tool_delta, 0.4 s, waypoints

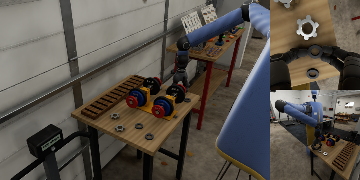R 303 829 1369, 0 100 0, 84 0 55, 37, tips 0 -32 159, 15 28 160, -15 28 160. Base. Camera 831, 0 50 86, 100 -1 0

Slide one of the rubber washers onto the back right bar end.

R500500490500500500485t500506498i500495498m500496499 B500500500
